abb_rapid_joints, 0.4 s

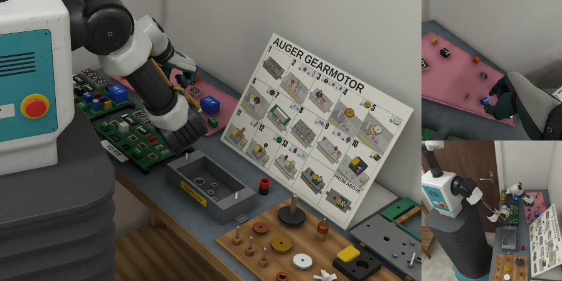R joints 0 32 102 -4 -94 79, 376 -490 64, 0 1 -100, 21 -98 -1, 10, tips 15 29 124, 15 65 125, 7 44 74, -10 40 66, -21 39 60. Torso joints 447. Base. Camera -1094 127 1039, 73 -36 -58, -40 -91 6
MoveAbsJ [-0.4,32.0,102.0,-4.2,-94.5,79.5], vmax, fine, tool0;
g_MoveTo 10.3;
Set_thumb [15.1,29.0,124.2];
Set_index [15.4,64.7,125.4];
Set_middle [6.6,43.9,74.1];
Set_ring [-9.7,40.0,65.9];
Set_little [-20.9,39.1,59.6];
Set_torso [447.3];
Set_base [0.0,0.0,0.0];

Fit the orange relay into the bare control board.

MoveAbsJ [20.1,30.7,73.2,-6.4,-83.3,71.9], vmax, fine, tool0;
g_MoveTo 10.2;
Set_thumb [15.0,29.5,124.2];
Set_index [15.4,64.8,125.5];
Set_middle [6.5,43.9,74.2];
Set_ring [-9.8,40.0,65.7];
Set_little [-21.4,39.2,58.9];
Set_base [0.0,-0.1,0.0];
